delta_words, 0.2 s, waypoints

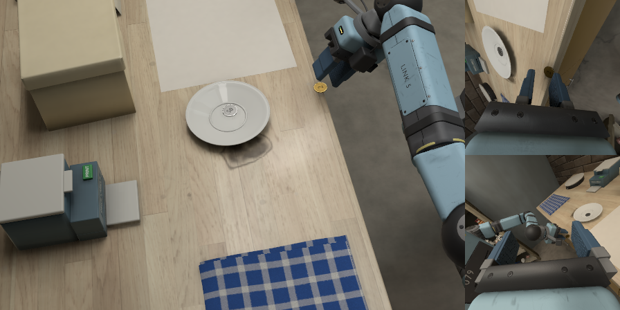R 137 635 1039, -20 7 -98, -89 40 21, 94. L 109 877 822, -62 78 -9, 77 63 12, 28. Camera 915, -6 80 59, 100 7 0

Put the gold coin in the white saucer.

R right 0 L right 16 down 10 away 1 tipnear 3 tipleft 15
